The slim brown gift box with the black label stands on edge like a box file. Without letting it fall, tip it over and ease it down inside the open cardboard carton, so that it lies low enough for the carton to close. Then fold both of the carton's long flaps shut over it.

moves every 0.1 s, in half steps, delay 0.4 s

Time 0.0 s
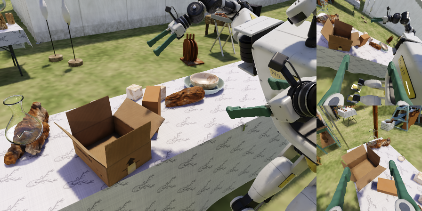C531 R491587519421558479475500597124e608557581 L559575381477546586583464542124e603587263

hold
R500492500e507484497 L500494500
R502476500500500502500e518454494 L502478500e501480504
R502460500e522430495 L504460501500500502500e503462505
R502446500e520422494 L504446501e505450507
R502448500e513430497 L502448500e505452507
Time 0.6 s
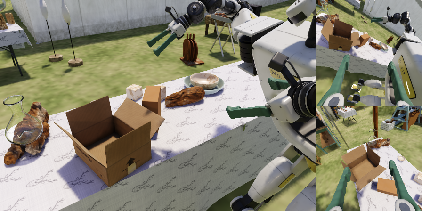C531 R491586519421558479474500597124e609555581 L559574381477546586583464542124e603587263

R500452500e508440500 L500454500e507454506
R500464500e503448503 L500464500e511462506
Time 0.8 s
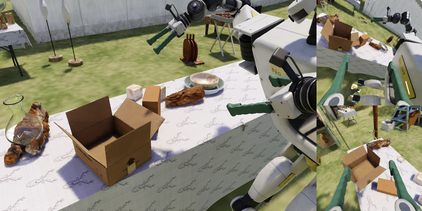C531 R492582519421557479475500597124e611548580 L560570381476546586583464542124e603582264

R500466500e503448505 L498466500e513464507
R498470500e499446506 L498470500e517464506
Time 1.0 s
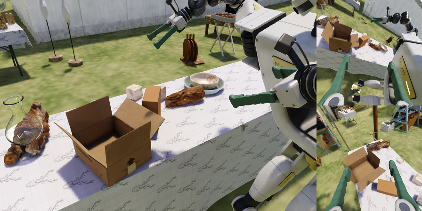C531 R492576519421557479475500597124e612540579 L560564381476546586583465542124e603577264

R498486500e494450507 L496484499e521476505
R496502499500500498500e493468503 L496500499500500498500
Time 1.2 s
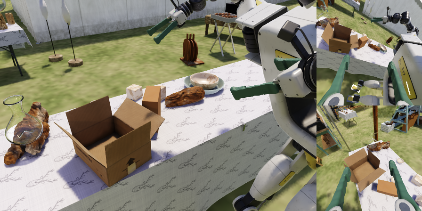C531 R492571519421557479475500597124e612534580 L560560381477546585583464542124e604573265

hold
hold
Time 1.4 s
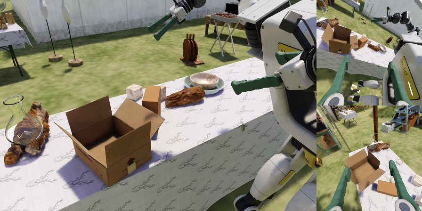C531 R492568519421557479474500597124e612528580 L560556381477546586583464542124e606569266

hold
hold
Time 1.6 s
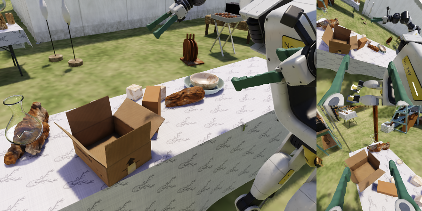C531 R492568519421558479475500597124e612524581 L560556381477546586583464542124e608568266

R501534513505486497500
R499572524508470493500
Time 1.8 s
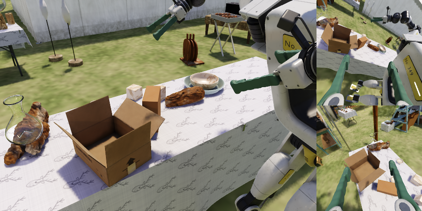C531 R491568519421558479474500597124e611524580 L559557381477546586583463542124e608568266

R495588532510464492500
R497586534510464492500
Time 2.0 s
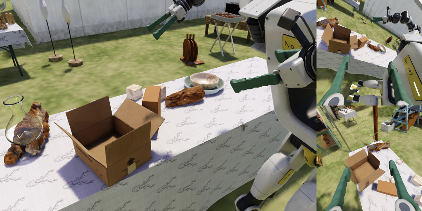C531 R491568519421558479475500597124e612524580 L559556381477546586583464542124e608568266

R497586530510464490500
R500586529510464490500
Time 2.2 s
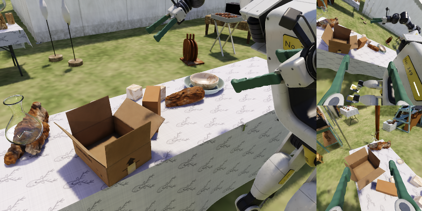C531 R491576521425561473464498593124e613528581 L560556380477546586583464542124e608568266

R499586531510464492500
R497586530510464492500
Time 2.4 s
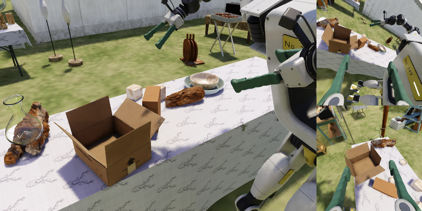C531 R491585525431564466452496588124e613530582 L559556381477546586583464542124e608568266

R497586532512464490500
R499586533512464490500e436518502
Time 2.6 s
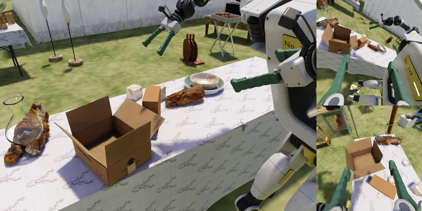C531 R491594528439568459440494580124e610530582 L559556381477546586583464542124e608568266

R499586531512464492500e434526502
R499586531510464492500
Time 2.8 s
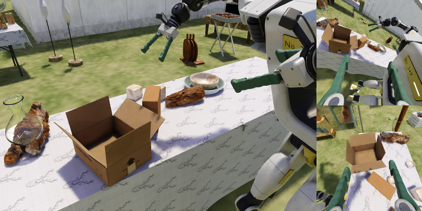C531 R490603531447571454430494571124e605531583 L559556381477546586583464542124e608568266

R499586533512464490500
R497586532512466490500
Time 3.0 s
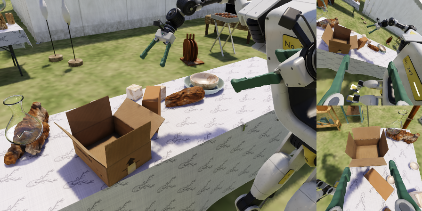C531 R490613535456575450421493560124e598533583 L559556381477546586583464542124e607568266

R497586532512466490500
R497584532512464492500
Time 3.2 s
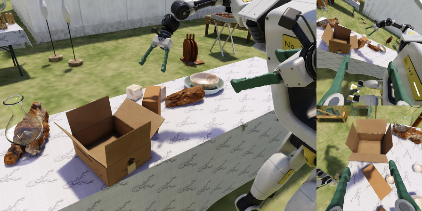C531 R490622538465578447413494549124e590536583 L559556381477546586583464542124e608568266

R497578530512468492500
R501566525510474494500
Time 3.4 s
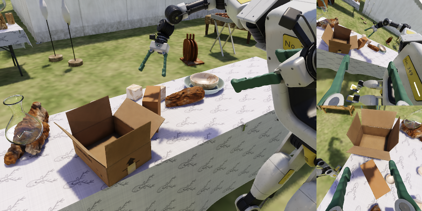C531 R490631542475581447407495536124e581540582 L559556381477546586583464542124e608568266

R503542515505482495500
R501520506505490497500e470526487
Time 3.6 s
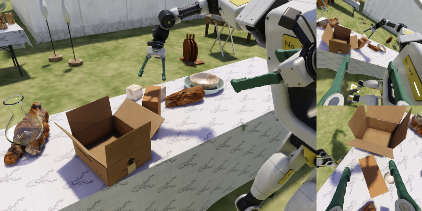C531 R489641545484583447403497524124e572548580 L559556381477546586583464542124e608568266

R499510504504494499500e481500494
R499506504504496499500e487496495
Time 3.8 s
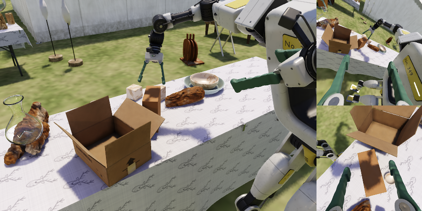C531 R489648548491585448401498514124e565557577 L559556381477546586583464542124e608568266

Re488498497
hold
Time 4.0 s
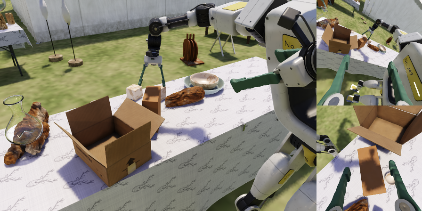C531 R489651549495586449400500510124e562560576 L559556381477546586583464542124e608568266

R500502502
L500500500
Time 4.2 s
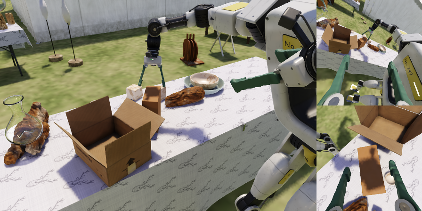C531 R490651549496586450400500508124e561560575 L560556381477546586583464542124e607568266

R500508498
R498542491
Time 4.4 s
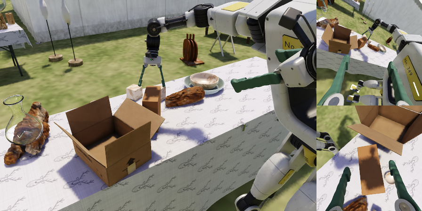C531 R489652549496587450400500508124e561560575 L559556381477546586583464542124e607568266

R498574483
R498586481
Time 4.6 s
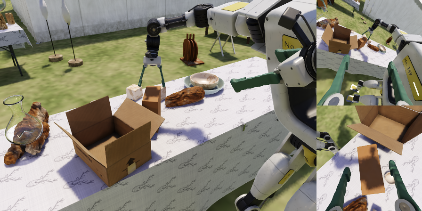C531 R489652550496587450400500508124e560560575 L559556381477546586583464542124e607568266

R498578481
R497558485
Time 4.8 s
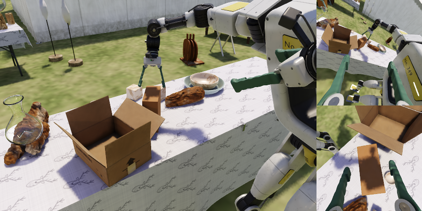C531 R489655549496587450400500508124e560561574 L560556381477546586583464542124e607568266

R500536490
R501516496
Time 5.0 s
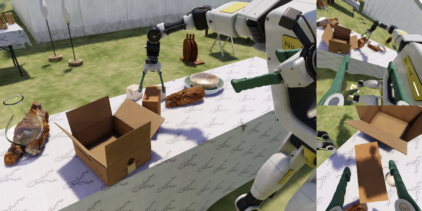C531 R489665547496587450400500508124e558564573 L559556381477546586583464542124e607568266

hold
hold
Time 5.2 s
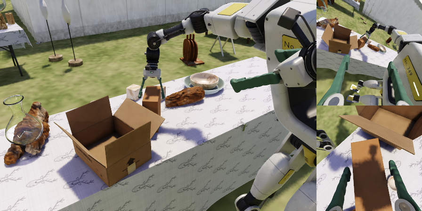C531 R489671545496586450400500508124e556567572 L559556381477546586583464542124e607568266

R500500502500500500460
R500500502500500500460
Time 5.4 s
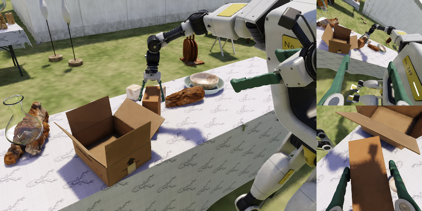C531 R489673544496587450400500508124e556568571 L559556381477546586583464542124e607568266

R500500500500500500460
hold
R500498500500500500468
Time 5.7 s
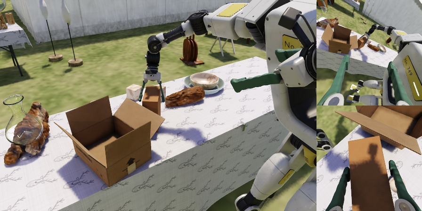C531 R489674544496587450400500508124e556568571 L559556381477546586583464542124e607568266

hold
hold
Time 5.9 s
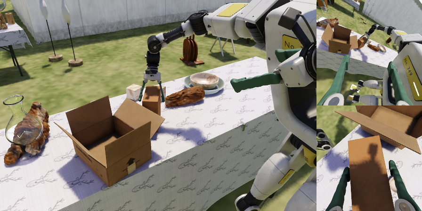C531 R489674544496587450400500508120e556568571 L559556381477546586583464542124e607568266

hold
hold
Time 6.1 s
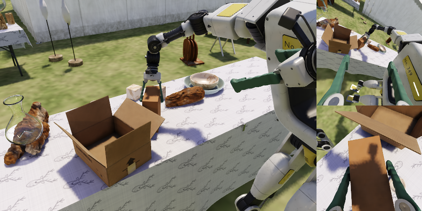C531 R489674544496587450400500508094e556568571 L559556381477546586583464542124e607568266

hold
hold
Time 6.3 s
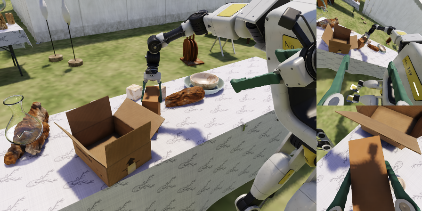C531 R489674544496587450400500508090e556568572 L559556381477546586583464542124e607568266

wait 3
R502466500500500502500
R505436503501504506500
R512418511503510515500
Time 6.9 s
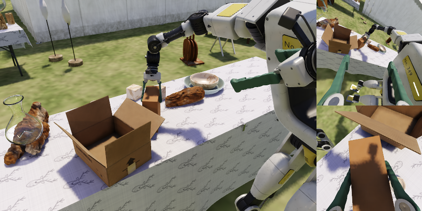C531 R489674544496587450400500508090e556568571 L559556381477546586583464542124e607568266

R523416515504512521500
R529412517505516526500e605412535
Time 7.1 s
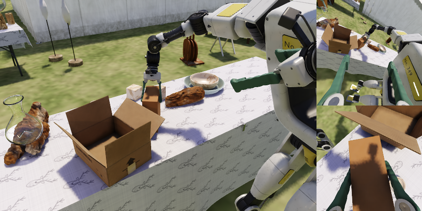C531 R489672544496586450400500508090e557567572 L559556381477546586583464542124e607568266

R528408514506518528500e613414527
R523404507506520530500
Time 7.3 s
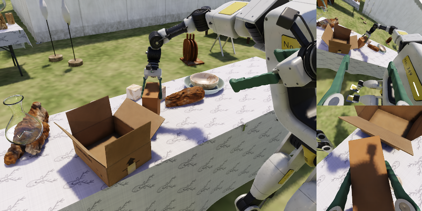C531 R489664545490587451401495511090e564559577 L559556381477546586583464542124e607568266

R520402502506520528500
R511398494508520528500
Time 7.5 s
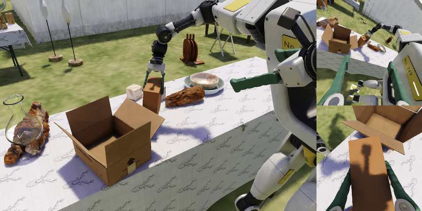C531 R493655547479586454403485517090e576549581 L559556381477546586583464542124e607568266

R503398488510520527500e587462496
R496400479510520527500
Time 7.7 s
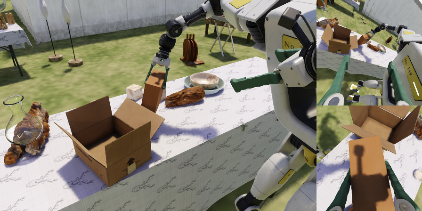C531 R495645548466584459407474524090e588541583 L559556381477546586583464542124e607568266

R490404473509520526500
R485414466509520523500
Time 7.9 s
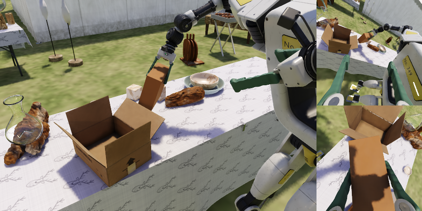C531 R496635548454581465412463530090e599534583 L559556381477546586583464542124e607568266

R476422460509518523500
R469438452510516521500e483508502
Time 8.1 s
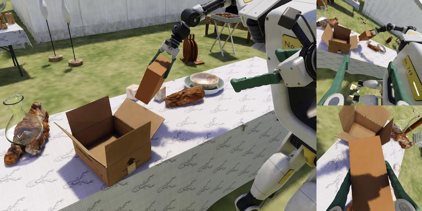C531 R496624546443578472419453535090e607531583 L559556381477546586583464542124e608568266

R461454442507512516500e452520506
R451470434506510511500e418532509
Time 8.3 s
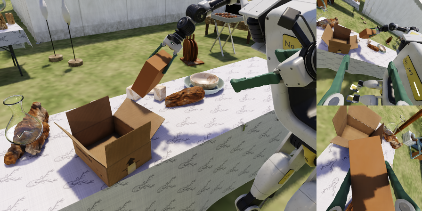C531 R495615542435573480426445540090e611529582 L559556381477546586583464542124e608568266

R442486428506508510500
R439494425504506509500
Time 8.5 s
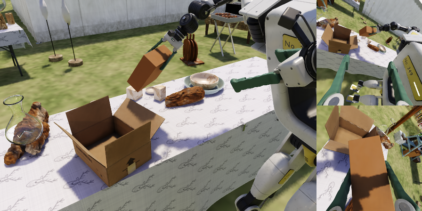C531 R492608537429569488433439542090e609529582 L559556381477546586583464542124e608568266

R444500428503504507500
R449502434503504505500
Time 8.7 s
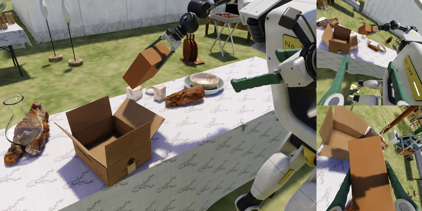C531 R487605531426567492437435544090e601532583 L559556381477546586583464542124e607568266

R452502438505504505500
R452502438505506505500
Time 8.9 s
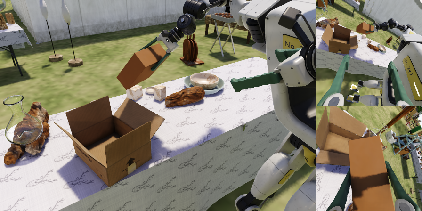C531 R480605523424565496441433544090e587539583 L559556381477546586583464542124e607568266

R454502441503506505500
R459502446503504505500e411546448
